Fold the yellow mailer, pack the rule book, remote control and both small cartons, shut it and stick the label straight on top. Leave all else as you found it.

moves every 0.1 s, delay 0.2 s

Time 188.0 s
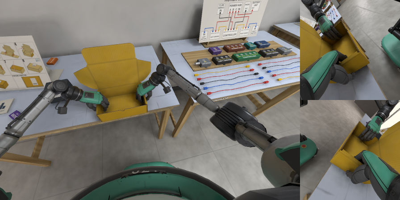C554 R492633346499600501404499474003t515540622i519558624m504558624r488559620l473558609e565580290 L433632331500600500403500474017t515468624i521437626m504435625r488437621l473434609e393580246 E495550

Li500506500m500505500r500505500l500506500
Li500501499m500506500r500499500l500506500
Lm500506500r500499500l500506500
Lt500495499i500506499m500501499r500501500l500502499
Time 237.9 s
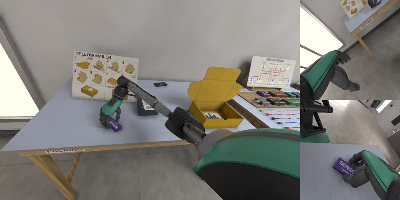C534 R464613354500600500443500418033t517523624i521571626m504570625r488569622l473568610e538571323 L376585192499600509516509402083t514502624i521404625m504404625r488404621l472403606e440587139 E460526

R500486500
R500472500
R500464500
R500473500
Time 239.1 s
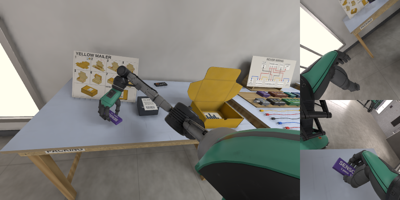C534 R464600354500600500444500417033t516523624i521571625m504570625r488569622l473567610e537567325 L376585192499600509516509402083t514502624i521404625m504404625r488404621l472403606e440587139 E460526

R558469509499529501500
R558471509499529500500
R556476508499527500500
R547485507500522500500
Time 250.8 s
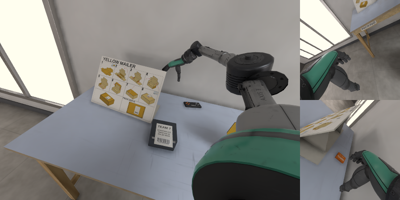C534 R543568421506599513409500540090t515494625i521599625m504599625r487599622l472598606e571520322 L376584192499600509516509402083t514502624i521404625m504404625r488404621l472403606e437587138 E460526

B505480518
hold
hold
hold
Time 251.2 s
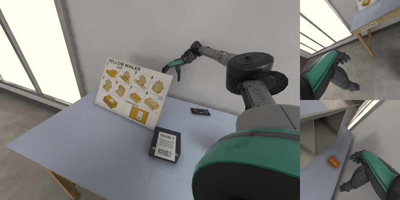C534 R543568421506599513409500540090t515494625i521599625m504599625r487599622l472598606e570520324 L376584192498600509516509402083t514502624i521404625m504404625r488404621l472403606e439587138 E460526

hold
hold
R501502501 L501500501
R499506500e502509501 L500506500e499507502
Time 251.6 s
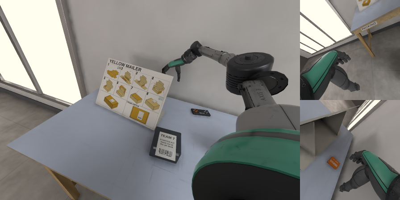C534 R543568422506599514408500540090t515494625i521599625m504599625r487599622l472598606e571520326 L376585192499600509516509402083t514502624i521404625m504404625r488404621l472403606e440587139 E460526

R498515500e504521502 L499515499e498517505
R499526501499500499500e506531503 L499523500499500499500e497526507
R500528502e508532503 L499526502e498528508
R500526501e508529501 L500526501e500528507
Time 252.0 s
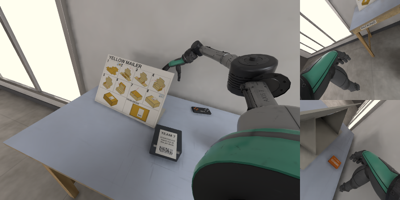C535 R544568420507599513409501540090t515494625i521599625m504599625r487599622l472598606e573519325 L377585190499600509516509402083t514502624i521404625m504404625r488404621l472403606e441586139 E460526

R501521499e509527500 L501522499e500527507
R501513498e508525500 L501515498501500500500e497525506
R501502498501500501500e506517499 L500506499501500501500e495517504
L500500500
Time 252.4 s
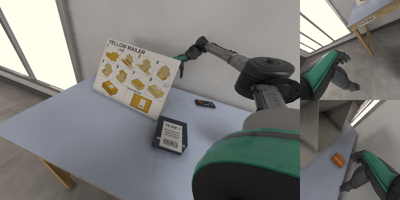C537 R549567415507599513409501541090t515494625i521599625m504599625r487599622l472598606e581520320 L381583187499600508516508402083t514502624i521404625m504404625r488404621l472403606e444585137 E460526

hold
hold
R500501500
R499502501
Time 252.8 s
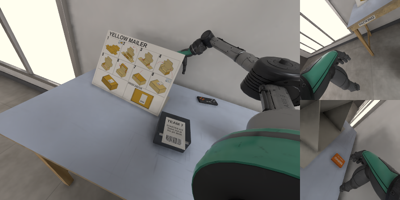C538 R551562413506599514409500541090t515494625i521599625m504599625r487599622l472598606e584520318 L382579185498600509515509402083t514502624i521404625m504404625r488404621l472403606e443585137 E460526

R491512505500501501500
R481525510500502503500
R476531512500502503500
R474530511500502503500
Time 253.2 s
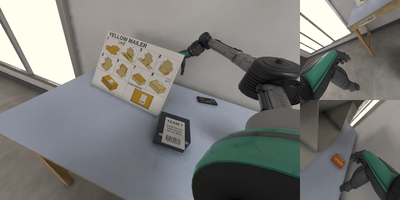C538 R548565414505599514409499542090t515494625i521599625m504599625r487599622l472598606e583520318 L382579185499600509515509402083t514502624i521404625m504404625r488404621l472403606e444585137 E460526

R474527508
R475525507500501502500
R483517504
R493508502
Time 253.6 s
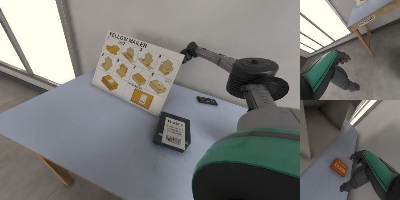C538 R538578418502599513410496544090t515494625i521599625m504599625r487599622l472598606e576523322 L382579185499600509515509402083t514502624i521404625m504404625r488404621l472403606e444585137 E460526

hold
hold
hold
hold
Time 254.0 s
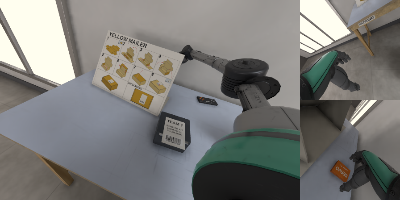C538 R534581419501599513411495545090t515494625i521599625m504599625r487599622l472598606e573525324 L382579185499600509515509402083t514502624i521404625m504404625r488404621l472403606e444585137 E460526

hold
R499499500
hold
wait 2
R499510500500501501500
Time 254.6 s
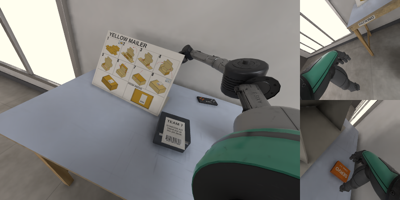C538 R534581419501599513411495545090t515494625i521599625m504599625r487599622l472598606e573525324 L382579185499600509515509402083t514502624i521404625m504404625r488404621l472403606e444585137 E460526

R497518500
R497521501
R497517501
R499515500
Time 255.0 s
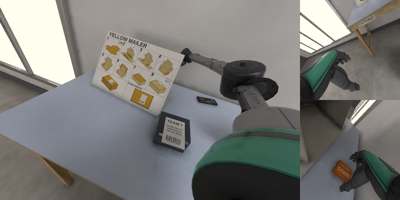C538 R533585419501599513411495545090t515494625i521599625m504599625r487599622l472598606e573526324 L382579185499600509515509402083t514502624i521404625m504404625r488404621l472403606e444585137 E460526

R500512500
R501508500
hold
hold
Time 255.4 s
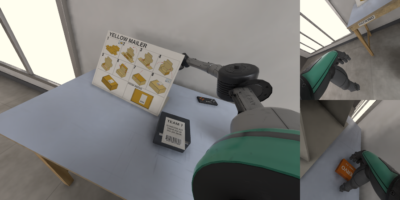C538 R533591420501599513411495545090t515494625i521599625m504599625r487599622l472598606e571529325 L382579185499600509515509402083t514502624i521404625m504404625r488404621l472403606e444585137 E460526

hold
Rt500505500i500493500m500494500r500495500l500495502
Rt500511500i500488500m500489500r500489500l500490504
Rt500511500i500487500m500488500r500488500l500488503
Rt500510499i500487500m500488500r500488500l500488501
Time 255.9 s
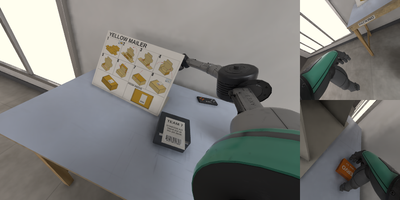C538 R533592420501599513411495545082t515498625i521594625m504595625r487596622l473594608e571530325 L382579185499600509515509402083t514502624i521404625m504404625r488404621l472403606e444585137 E460526

Rt500510500i500487500m500488500r500488500l500492499
Rt500511500i500488500m500488500r500488500l500495498
Rt500511500i500488500m500488500r500488500l499493499
Rt500499500i499500500m500499500r500494500l500495500
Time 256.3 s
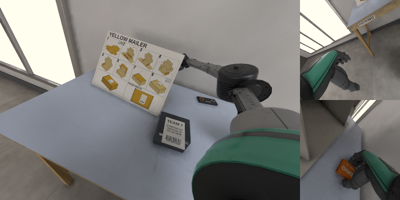C538 R533592420501599513411495545051t515512624i521577625m504579625r487580622l473579609e571530325 L382579185499600509515509402083t514502624i521404625m504404625r488404621l472403606e444585137 E460526

Rt501517498i499493499m500499499l500497500
Rt503536491i499484496m500496498r500496499
Rt504546484i500477493m501490496r501494498
Rt503543485i500476493m501489497r501493498
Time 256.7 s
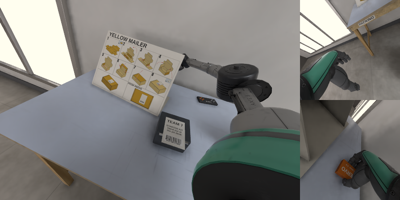C538 R533592420501599513411495545045t516514625i521575626m504575625r487573622l473573609e571530325 L382580185499600509515509402083t514502624i521404625m504404625r488404621l472403606e444585137 E460526

Rt503545483i499471491m501484496l500496500
Rl500495500
hold
Rt502545483i500471491
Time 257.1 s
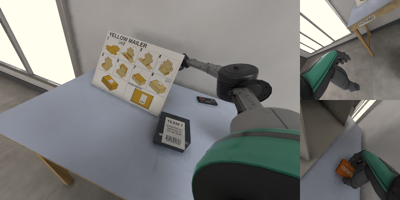C538 R533592420501599513411495545043t517517624i521575625m504574625r488573622l473571609e571530325 L382580185499600509515509402083t514502624i521404625m504404625r488404621l472403606e444585137 E460526

hold
R500497500
R499492500501501500500
R501483499
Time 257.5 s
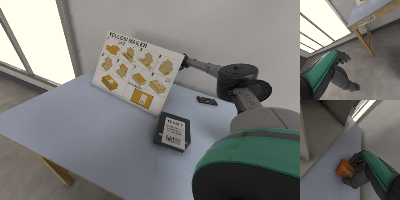C538 R533592420501599513411495545043t517516625i522574626m504574625r488573622l473569609e571530325 L382580185499600509515509402083t514502624i521404625m504404625r488404621l472403606e444585137 E460526

R504473498
R511468496
R518468494500499499500
R525468493500498498500
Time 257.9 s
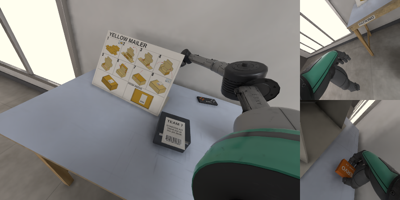C538 R534584419501599514411494546043t517516625i522574626m505574625r488573621l473568609e574527324 L382579185499600509515509402083t514502624i521404625m504404625r488404621l472403606e444585137 E460526

R527468491500497497500
R528468489499497497500
R526468487499498496500
R519474490500499497500
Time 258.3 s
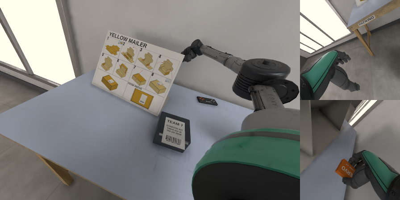C538 R544571416503599514410497543043t517516625i522574626m505574625r488572621l473568609e580522320 L382579185499600509515509402083t514502624i521404625m504404625r488404621l472403606e444585137 E460526

R510487494
hold
hold
hold
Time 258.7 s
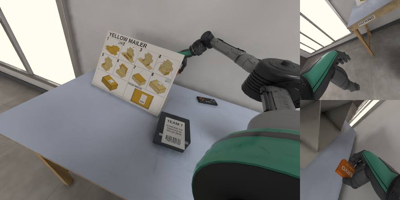C538 R551562413506599515409499542043t517516625i522574626m505574625r488572621l473568609e585520317 L382580185499600509515509402083t514502624i521404625m504404625r488404621l472403606e444585137 E460526

R500495500 L501497499
R500487499e498486499 L501489499501500500500e500492500
R500477499e497476498 L500480499e500483500
R500470499501499501500t501545482m500485495r500495499e496469497 L500474499e500475499
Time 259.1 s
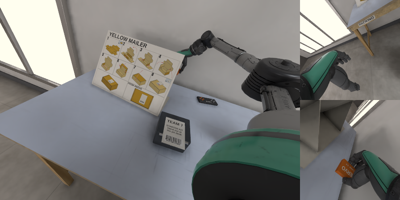C538 R551562413506599514409500542043t517516625i522574626m505574625r488572621l473568609e585520317 L382579185499600509515509402083t514502624i521404625m504404625r488404621l472403606e444585137 E460526

R501472498e494470498 L501473499e500474498
R501475500e493471499 L501474500e500474497
R499479501e492475500 L499478500e501475497
R499487501500500499500e492479500 L499485501e504478497
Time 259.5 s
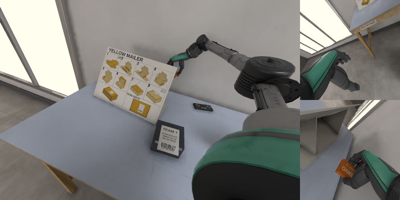C536 R546562418505599515409498541043t515516624i522574626m504574625r487572621l473568609e579522322 L379581189499600510516510402083t514502624i521404625m504404625r488404621l472403606e440590141 E460526

R499496501e494488501 Le504486499
Re498497502 L500499500499500500500
hold
hold
